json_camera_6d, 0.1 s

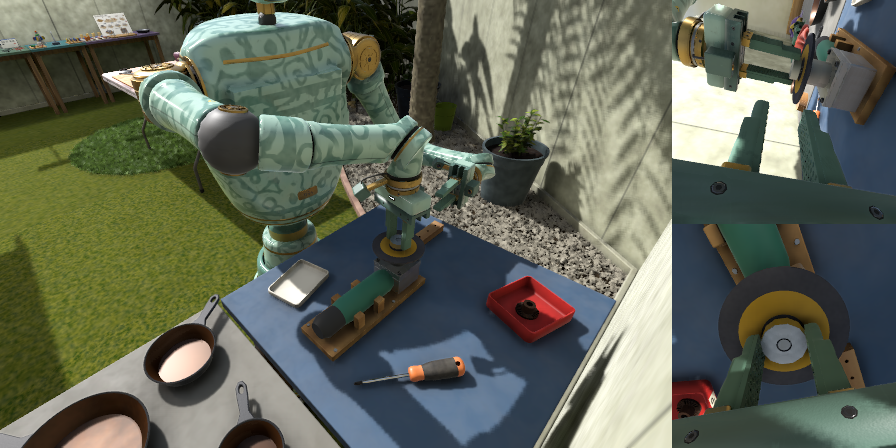R 130 29 723, 5 81 58, -54 -47 70, 35. L 246 -56 819, -67 46 -58, 4 81 59, 26. Base. Camera 585, -5 -81 -58
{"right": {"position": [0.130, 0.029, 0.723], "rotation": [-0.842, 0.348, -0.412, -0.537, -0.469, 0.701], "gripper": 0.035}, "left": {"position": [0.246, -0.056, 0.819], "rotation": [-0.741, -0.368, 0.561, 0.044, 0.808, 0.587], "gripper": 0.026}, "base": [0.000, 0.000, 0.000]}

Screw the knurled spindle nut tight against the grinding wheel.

{"right": {"position": [0.130, 0.030, 0.725], "rotation": [-0.994, 0.096, -0.050, -0.096, -0.576, 0.811], "gripper": 0.000}, "left": {"position": [0.246, -0.056, 0.819], "rotation": [-0.741, -0.368, 0.561, 0.044, 0.808, 0.587], "gripper": 0.026}, "base": [0.000, 0.000, 0.000]}
